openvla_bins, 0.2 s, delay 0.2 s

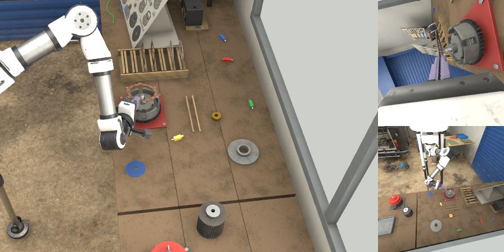R -176 -84 1794, 25 -56 79, -13 79 60, 2. Base. Camera 2274, 6 -63 -78

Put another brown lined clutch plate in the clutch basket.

127 135 137 127 130 128 1 128 128 128
